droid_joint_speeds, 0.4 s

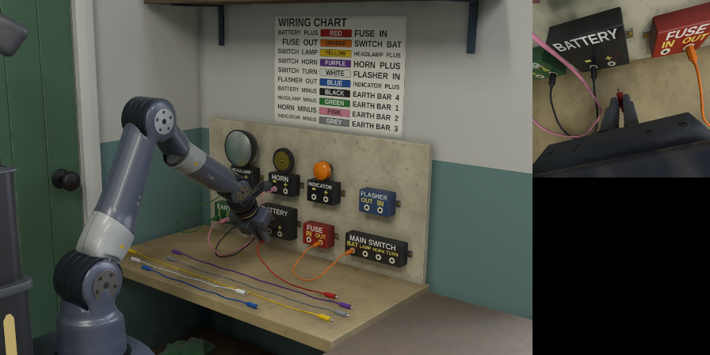R joints -1 35 87 14 19 -18, 653 25 847, 63 9 -77, 13 -99 0, 10. Torso joints 350. Base. Camera -749 -1180 1432, 74 63 -22, 65 -76 0

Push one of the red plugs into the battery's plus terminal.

[-0.15, 0.18, -0.28, -0.79, 0.07, 1.05, 1.00, 0.000, 0.000, 0.000, 0.000]
